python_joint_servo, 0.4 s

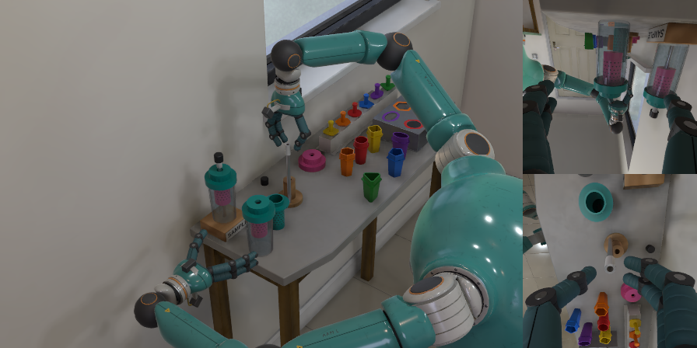R joints 148 77 -92 94 117 -100 70, 515 -235 1001, 0 1 -100, 93 -37 -1, 32, tips 0 -25 146, 12 25 146, -12 24 147. L joints 90 50 -50 57 -19 87 -2, 576 66 899, -35 -94 1, 94 -35 0, 126, tips 0 76 145, 12 -74 147, -12 -74 147. Torso joints 319. Base. Camera 73 1164 1972, 28 -76 -59, -95 -32 -5
right.servo_j([2.588, 1.343, -1.610, 1.640, 2.040, -1.738, 1.226])
right.gripper.move(0.032)
right.move_thumb(0.000, -0.025, 0.146)
right.move_index(0.012, 0.025, 0.146)
right.move_middle(-0.012, 0.024, 0.147)
left.servo_j([1.579, 0.872, -0.871, 0.999, -0.330, 1.514, -0.036])
left.gripper.move(0.126)
left.move_thumb(0.000, 0.076, 0.145)
left.move_index(0.012, -0.074, 0.147)
left.move_middle(-0.012, -0.074, 0.147)
torso.move(0.319)
base.move(0.000, 0.000, 0.000)

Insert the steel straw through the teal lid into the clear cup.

right.servo_j([2.573, 1.358, -1.644, 1.684, 2.029, -1.684, 1.231])
right.gripper.move(0.017)
right.move_thumb(0.000, -0.017, 0.146)
right.move_index(0.012, 0.018, 0.146)
right.move_middle(-0.012, 0.014, 0.147)
